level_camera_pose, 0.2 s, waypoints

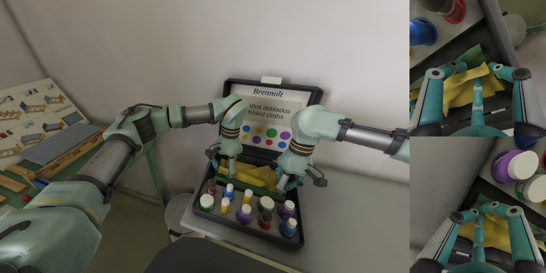R 261 443 314, -4 99 -13, -94 0 33, 6, tips 0 3 145, 13 8 140, -12 10 149. L 76 447 399, -4 99 -11, -94 0 34, 32, tips 0 30 147, 27 -16 147, -8 -5 147. Base. Head 20 36. Camera 477, 0 59 81, 100 0 0
R565611328496599487406500533006t500500500i500500500m500500500 L519612350496599489406500534032t500500500i500500500m500500500 B500500500 E500500

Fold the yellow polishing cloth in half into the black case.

R565611328495599486406500533017t500478502i505502506m495500498 L519612349496599487406500534032
